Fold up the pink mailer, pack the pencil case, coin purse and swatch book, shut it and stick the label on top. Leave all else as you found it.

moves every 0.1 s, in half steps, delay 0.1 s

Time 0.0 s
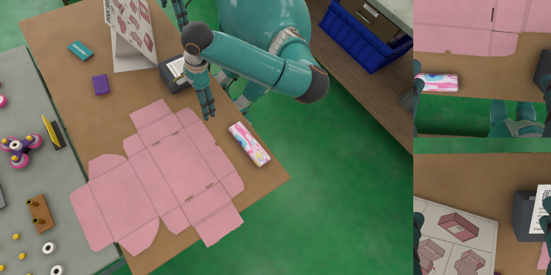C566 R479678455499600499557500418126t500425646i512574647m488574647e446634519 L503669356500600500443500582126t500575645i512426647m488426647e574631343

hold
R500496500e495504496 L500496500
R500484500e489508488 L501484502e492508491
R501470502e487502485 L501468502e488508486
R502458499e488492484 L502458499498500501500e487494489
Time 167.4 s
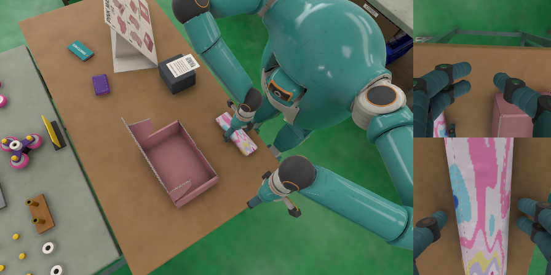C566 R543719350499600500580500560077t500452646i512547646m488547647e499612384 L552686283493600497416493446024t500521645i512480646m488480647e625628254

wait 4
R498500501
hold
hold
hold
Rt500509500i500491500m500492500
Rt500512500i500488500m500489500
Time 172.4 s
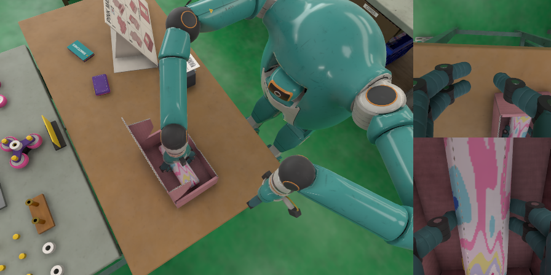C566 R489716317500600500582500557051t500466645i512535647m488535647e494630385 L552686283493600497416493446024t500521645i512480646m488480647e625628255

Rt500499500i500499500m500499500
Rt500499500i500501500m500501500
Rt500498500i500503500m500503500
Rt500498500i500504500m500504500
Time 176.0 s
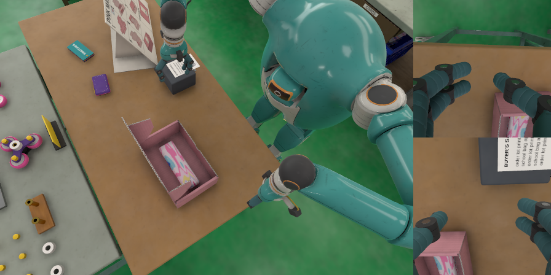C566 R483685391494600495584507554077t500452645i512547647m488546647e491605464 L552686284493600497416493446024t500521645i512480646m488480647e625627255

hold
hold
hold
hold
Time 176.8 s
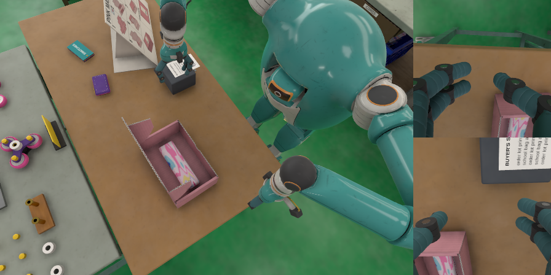C566 R484685389494600496583507555077t500452645i512547647m488546647e490605462 L554686283493600497417493445024t500521645i512480646m488480647e626627254

B501504511
B501504512
B502505514
B502505515
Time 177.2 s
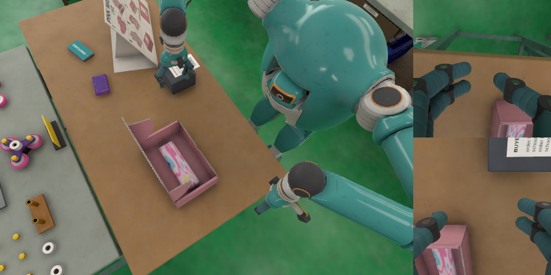C566 R484685382495600495581507559077t500452645i512547647m488546647e489605456 L559686278493600497419493442024t500521645i512480646m488480647e632627254

B502505516
B502505517
B502506518
B501506517
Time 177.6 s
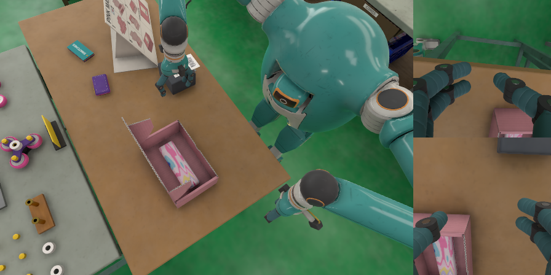C566 R486685374495600495578507562077t500452645i512547647m488546647e486605448 L565686274494600497422493438024t500521645i512480646m488480647e640627253

B501506517
B502505516
B502505516
R498500501 B502505515
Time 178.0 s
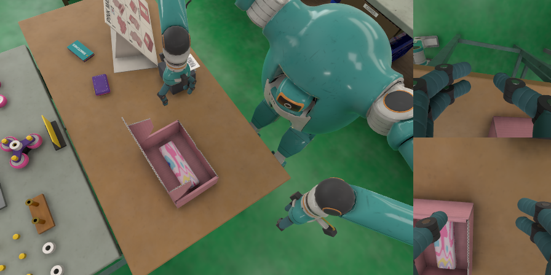C566 R488685365495600495574507566077t500452645i512547647m488546647e484605440 L572686270494600496425493434024t500521645i512480646m488480647e647627252

B501504513
B501504511
B501503509
B501502508
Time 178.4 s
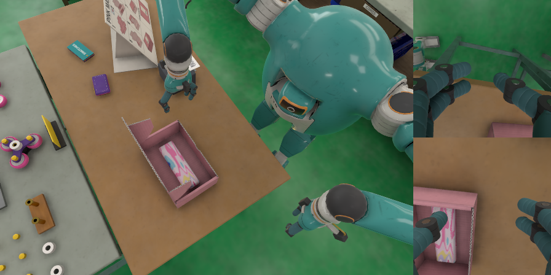C566 R489685361495600495572507569077t500452645i512547647m488546647e483605434 L576686267494600496427493432024t500521645i512480646m488480647e653627252

B501502506
hold
hold
hold
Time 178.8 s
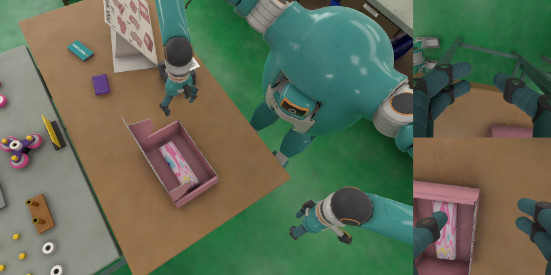C566 R489685359495600495572507569077t500452645i512547647m488546647e483605432 L578686266494600496428493431024t500521645i512480646m488480647e654627252

hold
hold
hold
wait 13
B497503507
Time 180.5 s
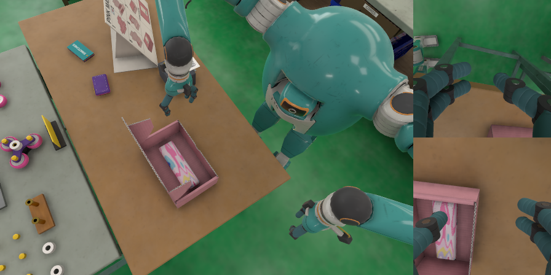C566 R489685359495600495572507569077t500452645i512547647m488546647e483605432 L577686266494600496428493431024t500521645i512480646m488480647e654627252

B491509518
B486514526
B488512522
hold
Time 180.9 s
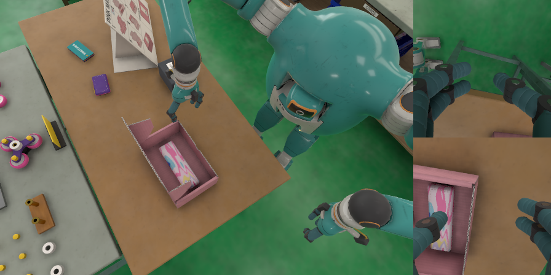C566 R498685352495600495567507574077t500452645i512547647m488546647e487605424 L592686265494600496432493427024t500521645i512480646m488480647e668627255

hold
hold
hold
hold
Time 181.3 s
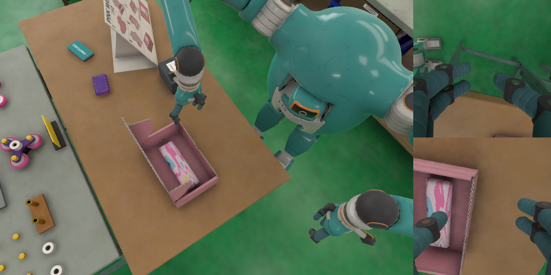C566 R497686352496600494567507574077t500452645i512547647m488546647e486605424 L591686265494600496432493427024t500521645i512480646m488480647e668627255

hold
hold
R460504523500506500500
R426508544502510499500
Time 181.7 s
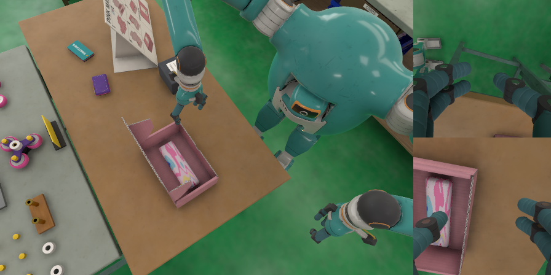C566 R495686353495600495568507573077t500452645i512547647m488546647e487606427 L591686265494600496432493427024t500521645i512480646m488480647e669627255

R413510557501512497500
R412508555500512500500
R411508553500514500500
R411508553502514499500
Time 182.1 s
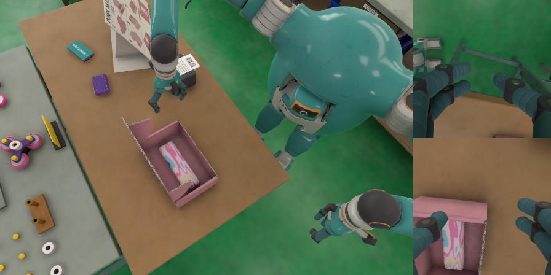C566 R473688366497600495576506565077t500452645i512547647m488546647e488612439 L591686265494600496432493427024t500521645i512480646m488480647e669627255

R412510552502514499500
R413510554503512501500e506506519
R413508554501512502500e505504513
R412508552500514500500
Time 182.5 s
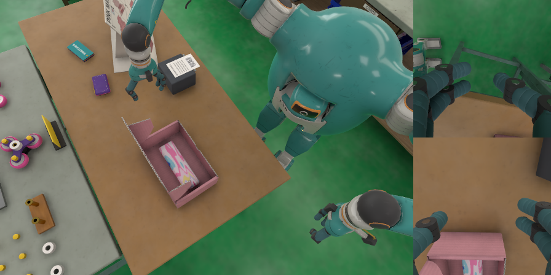C566 R457689377497600497581505558077t500452645i512547647m488546647e489614444 L591686265494600496432493427024t500521645i512480646m488480647e669627255

R412510552502514499500
R411508553503512501500
R412508552501512502500
R412508552500512500500
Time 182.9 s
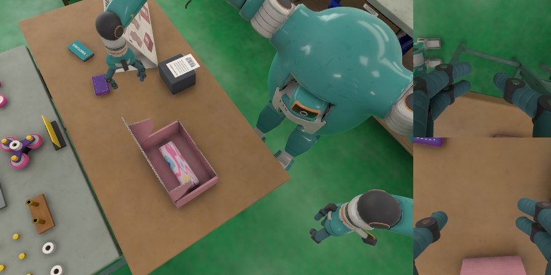C566 R438691388497600498586503550077t500452645i512547647m488546647e488616442 L591686265494600496432493427024t500521645i512480646m488480647e669627255

R411510553500514500500
R411510553503514501500e481510458
R412510552503512501500e478516448
R415508548501512502500e474524439
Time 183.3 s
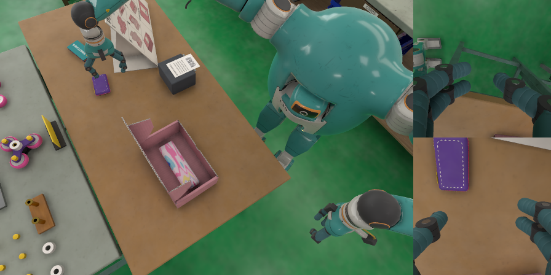C566 R419693400498600499591502542077t500452645i512547647m488546647e484618434 L591686265494600496432493427024t500521645i512480646m488480647e669627255

R435508539501510502500
R453502527501506502500
R462502522500506500500
R463504521500506500500
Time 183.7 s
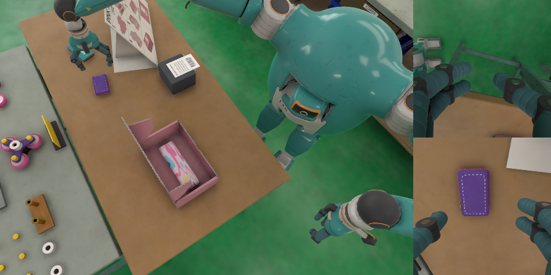C566 R407694407499600499593502536077t500452645i512547647m488546647e480626423 L591686265494600496432493427024t500521645i512480646m488480647e669627255

R467504519
R479502512501502502500
R493502504
hold
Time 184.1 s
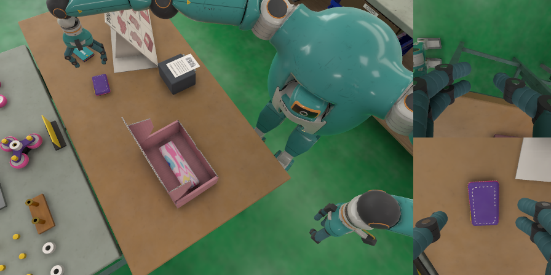C566 R403695410498600499594502535077t500452645i512547647m488546647e478634415 L591686265494600496432493427024t500521645i512480646m488480647e669627255

hold
hold
hold
R508532477
R515566457
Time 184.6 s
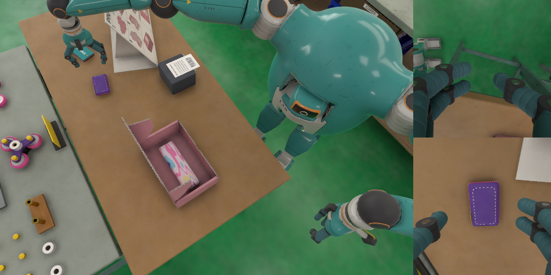C566 R403698408498600499594502534077t500452645i512547647m488546647e478633416 L591686265494600496432493427024t500521645i512480646m488480647e669627255

R513582463
R507580480
R503570494
R502554499
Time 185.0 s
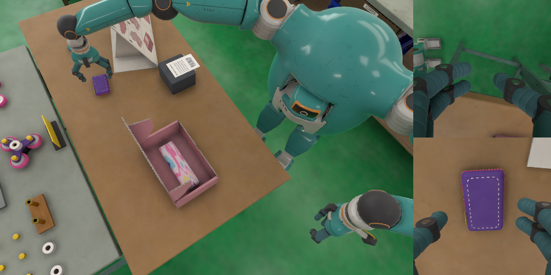C566 R405713403498600500594502534077t500452645i512547647m488546647e478639415 L591686265494600496432493427024t500521645i512480646m488480647e669627255

R500534500
R500520500
R499514498
R500512500
